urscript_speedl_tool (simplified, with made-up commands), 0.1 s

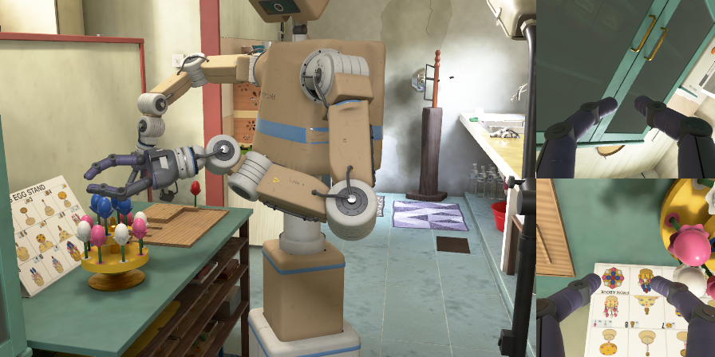R -447 454 1743, -32 95 6, -20 -1 -98, 49, tips 0 -33 146, 0 33 147. L -311 224 947, -94 14 -32, 34 52 -78, 16, tips 0 16 146, 0 -16 147. Base. Camera 691, 0 23 97, 100 1 0

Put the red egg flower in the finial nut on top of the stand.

right: speedl(in_tool([-0.115, -0.096, 0.184, 0.00, 0.00, 0.00]), a=5)
right: rq_move(155)
right: set_thumb([0.000, 0.000, 0.000])
right: set_index([0.000, 0.000, 0.000])
left: speedl(in_tool([0.001, 0.003, 0.006, 0.00, 0.00, 0.00]), a=5)
left: rq_move(223)
left: set_thumb([0.000, 0.000, 0.000])
left: set_index([0.000, 0.000, 0.000])
set_base([0.000, 0.000, 0.00])
